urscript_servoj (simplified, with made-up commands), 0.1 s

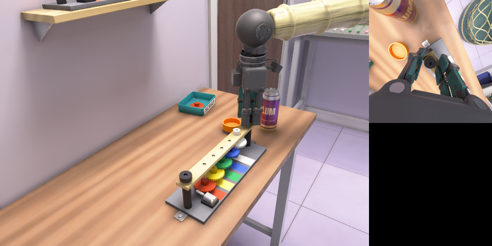R joints 124 40 71 107 -65 -86 13, 680 -125 110, 0 0 -100, -75 66 0, 36. Torso joints 398. Camera 294 456 488, 65 -57 -50, -69 -72 -6
servoj([2.1572, 0.7061, 1.2373, 1.8743, -1.1339, -1.5073, 0.2352])
rq_move(173)
set_torso([0.398])

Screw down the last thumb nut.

servoj([2.1144, 0.7163, 1.2914, 1.8748, -1.1588, -1.5395, -0.2036])
